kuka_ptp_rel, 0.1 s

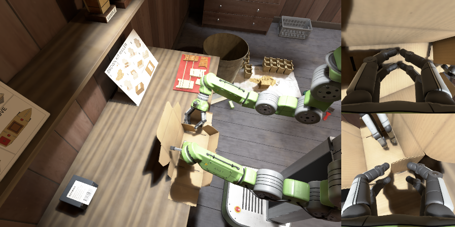R joints 12 -5 67 37 87 -118 55, 566 -113 61, 15 71 -69, 95 -30 -10, 37, tips 18 -26 147, 18 27 147, -18 26 147, -18 -26 147. L joints -8 -7 69 39 56 -105 133, 572 33 21, 18 -41 -89, -3 -91 41, 4, tips 19 10 147, 18 -10 147, -18 -9 145, -18 11 147. Torso joints 678. Base. Camera 510 454 996, 17 -54 -83, -96 -27 -3

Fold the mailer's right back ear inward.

R: PTP_REL {A1 -2.85, A2 -0.29, A3 -0.10, A4 1.41, A5 -4.49, A6 1.90, A7 0.25}
R: GRIP(34.3)
